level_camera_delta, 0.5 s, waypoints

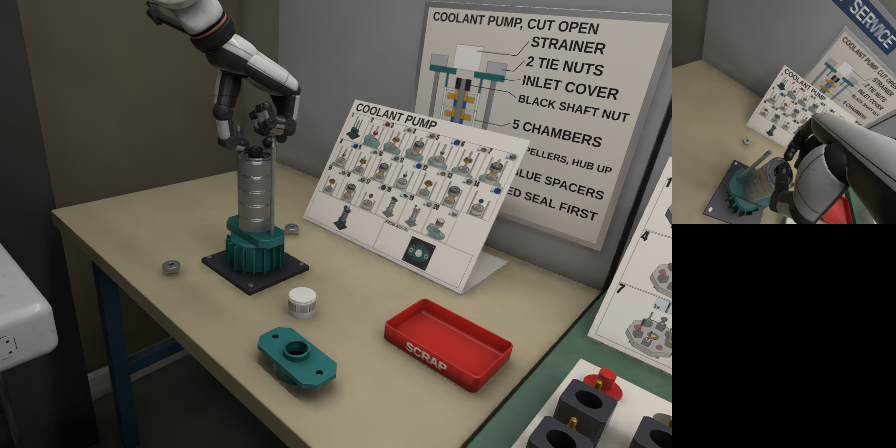R -120 232 786, 0 100 0, 77 0 63, 12, tips 24 44 155, 24 93 157, 9 61 105, -14 58 91, -30 56 84. Base. Camera 457, 3 41 91, 100 -7 0

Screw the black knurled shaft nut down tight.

R501500499501449501499t500501499i501497500m500501501r500499503l500500499 B500500501
